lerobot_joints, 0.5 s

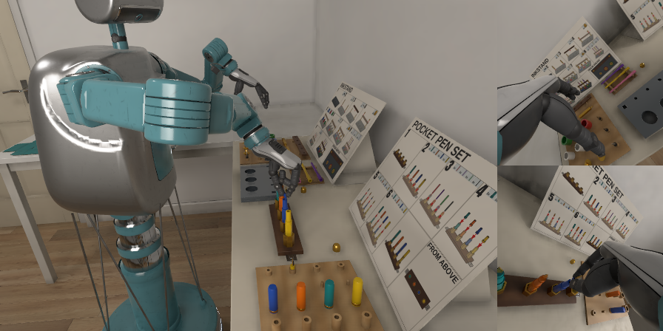R joints 102 48 -108 126 -132 89 -67, 473 -228 118, 0 0 -100, 87 -50 0, 0, tips 16 37 124, 17 53 125, 6 45 63. L joints 51 48 -23 143 52 -115 56, 409 238 225, 0 0 -100, -100 0 0, 96, tips 15 12 123, 21 -106 124, 4 -106 125. Torso joints 287. Base. Camera 388 -909 492, 0 92 -40, 100 -3 -7
{"right_j1.pos": 102.1, "right_j2.pos": 48.3, "right_j3.pos": -108.4, "right_j4.pos": 126.0, "right_j5.pos": -131.9, "right_j6.pos": 89.1, "right_j7.pos": -67.4, "right_grip.pos": 0, "right_thumb_x.pos": 15.7, "right_thumb_y.pos": 37.3, "right_thumb_z.pos": 123.7, "right_index_x.pos": 16.9, "right_index_y.pos": 53.4, "right_index_z.pos": 125.1, "right_middle_x.pos": 6.3, "right_middle_y.pos": 45.2, "right_middle_z.pos": 63.5, "left_j1.pos": 50.9, "left_j2.pos": 47.8, "left_j3.pos": -23.3, "left_j4.pos": 143.5, "left_j5.pos": 52.0, "left_j6.pos": -114.7, "left_j7.pos": 56.0, "left_grip.pos": 100, "left_thumb_x.pos": 15.2, "left_thumb_y.pos": 12.0, "left_thumb_z.pos": 123.1, "left_index_x.pos": 21.2, "left_index_y.pos": -105.7, "left_index_z.pos": 124.2, "left_middle_x.pos": 4.1, "left_middle_y.pos": -106.2, "left_middle_z.pos": 125.3, "t1.pos": 287.5, "forward.pos": 0.0, "left.pos": 0.0, "turn_left.pos": 0.0}

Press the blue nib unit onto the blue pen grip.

{"right_j1.pos": 101.4, "right_j2.pos": 48.0, "right_j3.pos": -108.8, "right_j4.pos": 125.6, "right_j5.pos": -132.9, "right_j6.pos": 88.7, "right_j7.pos": -67.0, "right_grip.pos": 0, "right_thumb_x.pos": 16.5, "right_thumb_y.pos": 47.3, "right_thumb_z.pos": 120.2, "right_index_x.pos": 18.2, "right_index_y.pos": 44.1, "right_index_z.pos": 121.5, "right_middle_x.pos": 6.3, "right_middle_y.pos": 45.2, "right_middle_z.pos": 63.3, "left_j1.pos": 50.9, "left_j2.pos": 47.8, "left_j3.pos": -23.3, "left_j4.pos": 143.5, "left_j5.pos": 52.0, "left_j6.pos": -114.7, "left_j7.pos": 56.0, "left_grip.pos": 100, "left_thumb_x.pos": 15.2, "left_thumb_y.pos": 12.0, "left_thumb_z.pos": 123.1, "left_index_x.pos": 21.2, "left_index_y.pos": -105.6, "left_index_z.pos": 124.2, "left_middle_x.pos": 4.1, "left_middle_y.pos": -106.2, "left_middle_z.pos": 125.3, "t1.pos": 287.5, "forward.pos": 0.0, "left.pos": -0.1, "turn_left.pos": 0.0}
